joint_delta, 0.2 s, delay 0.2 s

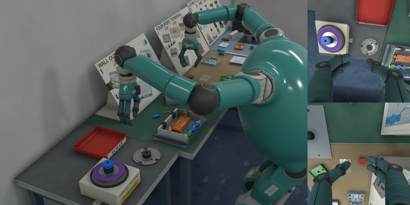R joints 99 79 -68 108 99 -90 52, 481 -267 100, 0 0 -100, 100 0 0, 39, tips 0 -28 145, 12 27 147, -12 27 147. L joints 112 105 -75 95 -72 103 -73, 427 477 222, 0 0 -100, 0 -100 0, 36, tips 0 27 146, 12 -26 147, -12 -26 147. Torso joints 426. Base. Camera -175 1494 955, 39 -78 -50, -91 -42 -5

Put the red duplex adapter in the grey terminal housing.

R442511488465460547432499t500500500i500500500m500500500 L500500500500500500500501t500500500i500500500m500500500 B500500500
